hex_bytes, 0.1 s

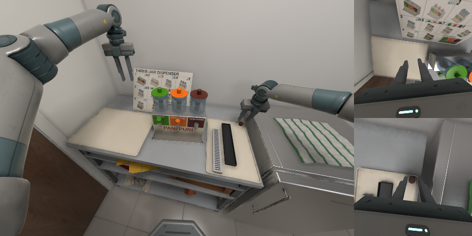R 435 525 563, 5 97 25, 98 0 -20, 39. L -272 276 629, 0 100 0, 100 0 7, 34. Base. Head 2 42. Camera 581, 0 67 74, 100 0 0

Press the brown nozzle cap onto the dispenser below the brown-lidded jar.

800800800800800800B2B800800800800800800BC7800800800800800
